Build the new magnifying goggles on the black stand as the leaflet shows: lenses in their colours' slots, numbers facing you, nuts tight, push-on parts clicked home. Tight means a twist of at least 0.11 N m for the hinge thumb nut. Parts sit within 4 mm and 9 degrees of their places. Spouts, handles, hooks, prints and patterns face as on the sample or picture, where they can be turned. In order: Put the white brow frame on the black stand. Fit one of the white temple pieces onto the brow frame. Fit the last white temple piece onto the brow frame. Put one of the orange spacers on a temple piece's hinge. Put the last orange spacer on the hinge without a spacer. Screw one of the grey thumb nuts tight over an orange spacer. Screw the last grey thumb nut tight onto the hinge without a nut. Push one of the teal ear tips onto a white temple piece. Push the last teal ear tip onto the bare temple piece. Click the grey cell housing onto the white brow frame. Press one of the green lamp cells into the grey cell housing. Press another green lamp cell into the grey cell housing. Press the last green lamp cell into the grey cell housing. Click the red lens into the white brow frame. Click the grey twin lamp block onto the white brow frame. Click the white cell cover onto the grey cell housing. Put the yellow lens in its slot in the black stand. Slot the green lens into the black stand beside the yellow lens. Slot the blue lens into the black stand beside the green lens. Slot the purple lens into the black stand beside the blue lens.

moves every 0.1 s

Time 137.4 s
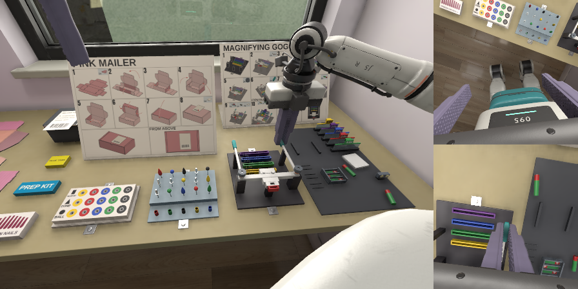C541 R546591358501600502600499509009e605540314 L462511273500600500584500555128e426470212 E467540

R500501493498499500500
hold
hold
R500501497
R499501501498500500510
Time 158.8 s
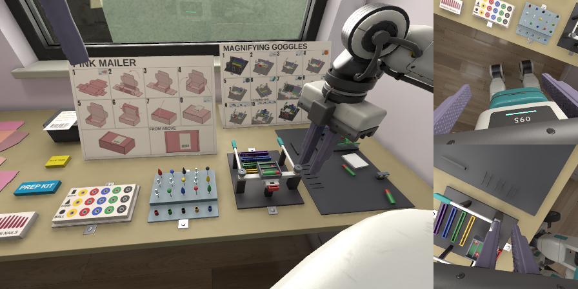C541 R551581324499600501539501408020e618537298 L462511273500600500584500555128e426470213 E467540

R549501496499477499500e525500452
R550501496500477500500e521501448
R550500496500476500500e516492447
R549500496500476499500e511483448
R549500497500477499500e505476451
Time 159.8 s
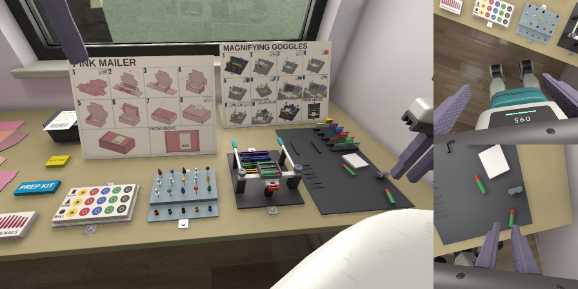C541 R606587320499600500596501471020e629530250 L462511273500600500584500555128e426470213 E467540

R514535499501493499500
R505530500501497499500
R501520500
R500510500500500500500
hold
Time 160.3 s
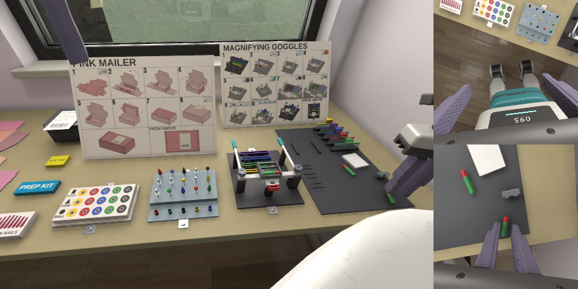C541 R609598320500600500597500475020e629532247 L461511273500600500584500555128e426470213 E467540

hold
hold
R499505500
R498510500e501506500
R498512500e501506500
R499510501
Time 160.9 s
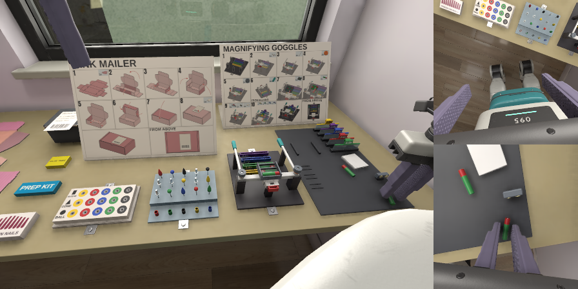C541 R608602320500600500597500475020e629534247 L462511273500600500584500555128e425470213 E467540

R500506500
hold
hold
R500500500500500500480
hold
hold
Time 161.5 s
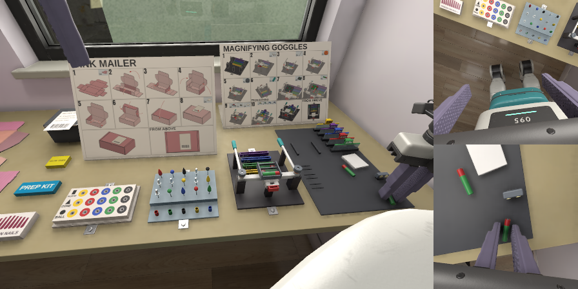C541 R608604320500600500597500475014e629534248 L461511273500600500584500555128e426470213 E467540

hold
hold
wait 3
R500492500
R500481500
R500469500
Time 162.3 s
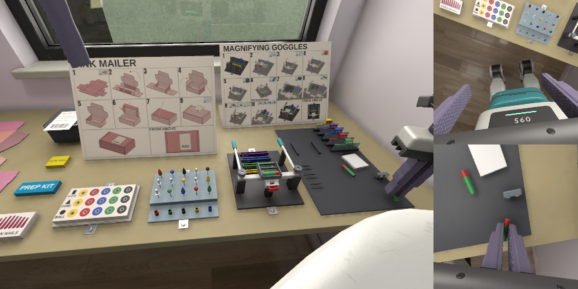C541 R608598320500600500597500475009e629533247 L462511273500600500584500555128e426470213 E467540

R497460500500502500500
R485458502500507500500e500493513
R472463505500513500500e500488519
R459477507499518500500e498479526
R450491508499522500500e498484533
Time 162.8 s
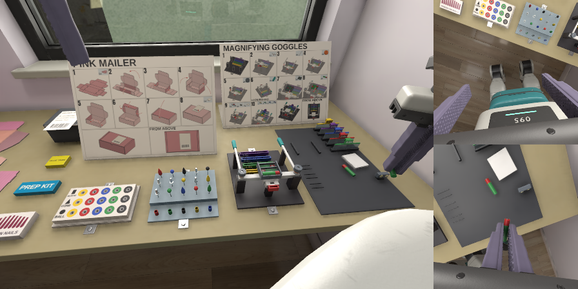C541 R594580322501600500589499454009e629526255 L462511273500600500584500555128e426470213 E467540

R446499509500524501500
R446501509501525501500
R446501509500525501500
R446500509500524501500
R446500509500524501500
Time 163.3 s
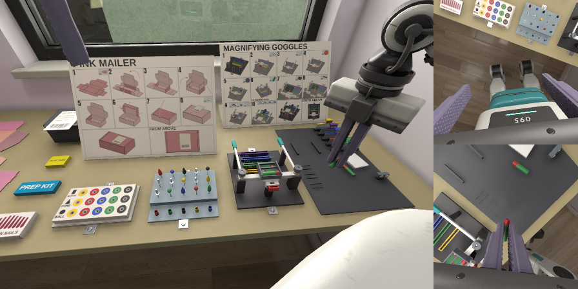C541 R565580327501600500559499419009e625526281 L462511273500600500584500555128e426470213 E467540

R447501509501525501500
R447501509500525501500
R447500509500525501500e457540563
R450501508500523501500e453529551
R456501507501520500500e460514537
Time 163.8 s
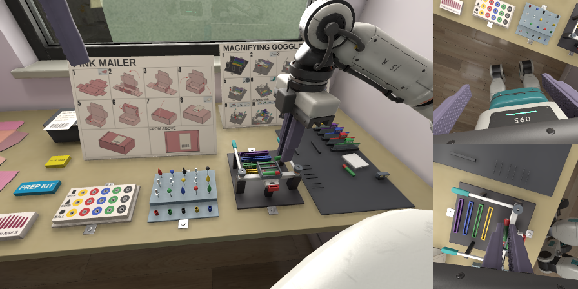C541 R537580331500600500519500402009e605544314 L461511273500600500584500555128e426470213 E467540

R471507504501514500500e477502519
R486511502501507501500e495498504
R496509501e502497498
hold
R500500500500500500500
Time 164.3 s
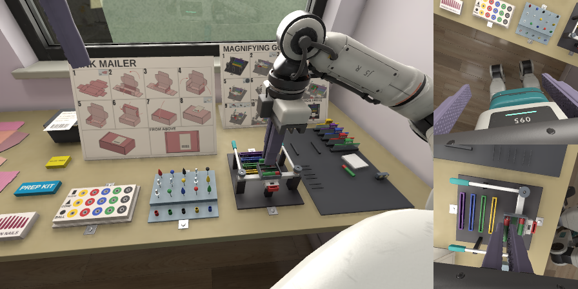C541 R531584332500600501509501400009e599545319 L462511273500600500584500555128e426470213 E467540

hold
hold
R500502500
R501504499
R501505499
R500504500
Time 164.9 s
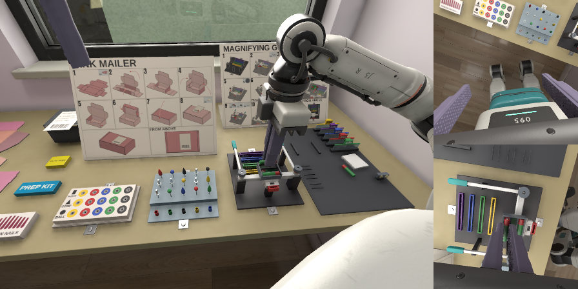C541 R531585332500600501509501400009e600545318 L461511273500600500584500555128e425470213 E467540

R500504500
R500504500
R500503500
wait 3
R500500500
hold
hold
